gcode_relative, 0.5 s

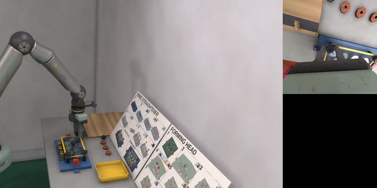R 355 -316 59, 0 0 -100, -56 -83 0, 34. Base. Camera -945 -993 807, 91 25 -33, 29 -96 7

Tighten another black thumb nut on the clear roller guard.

G91 G1 X-0.1 Y0.1 Z0.5 A0.0 B0.0 C61.9 S34.4
